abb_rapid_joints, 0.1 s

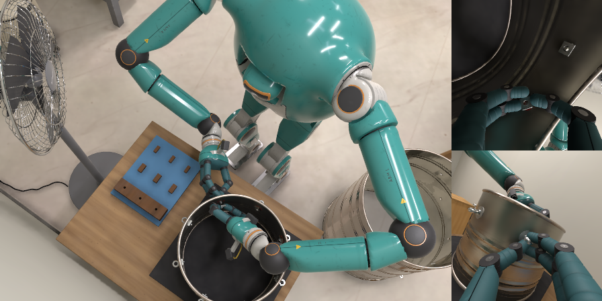R joints 79 32 -101 109 113 61 2, 421 140 128, 57 80 19, 65 -58 49, 0, tips 0 -3 144, 12 8 148, -12 2 145. L joints 68 84 -62 107 -36 48 -56, 444 166 130, -3 -83 -56, 45 -51 73, 6, tips 0 13 130, 12 -5 130, -12 -14 131. Torso joints 420. Base. Camera 644 344 1253, -27 -24 -93, -74 68 4
T_ROB_R: MoveAbsJ [78.9,32.3,-100.8,109.5,112.6,60.9,2.4], vmax, fine, tool0;
T_ROB_R: g_MoveTo 0.0;
T_ROB_R: Set_thumb [0.0,-3.3,144.3];
T_ROB_R: Set_index [11.5,8.0,147.7];
T_ROB_R: Set_middle [-11.5,2.5,145.2];
T_ROB_L: MoveAbsJ [68.4,84.0,-62.2,107.2,-36.4,48.4,-55.6], vmax, fine, tool0;
T_ROB_L: g_MoveTo 5.7;
T_ROB_L: Set_thumb [0.0,13.3,129.6];
T_ROB_L: Set_index [11.5,-5.1,129.6];
T_ROB_L: Set_middle [-11.5,-13.8,130.6];
Set_torso [420.3];
Set_base [0.0,0.0,0.0];

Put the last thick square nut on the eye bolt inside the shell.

T_ROB_R: MoveAbsJ [80.1,32.2,-102.0,108.6,111.5,61.0,-0.5], vmax, fine, tool0;
T_ROB_R: Set_thumb [0.0,6.8,139.3];
T_ROB_R: Set_index [11.5,-5.9,141.7];
T_ROB_R: Set_middle [-11.5,-3.3,142.7];
T_ROB_L: MoveAbsJ [68.3,83.9,-62.1,107.2,-36.7,48.4,-56.2], vmax, fine, tool0;
T_ROB_L: g_MoveTo 2.3;
T_ROB_L: Set_thumb [0.0,11.1,128.2];
T_ROB_L: Set_index [11.5,-5.9,129.7];
T_ROB_L: Set_middle [-11.5,-9.8,128.9];
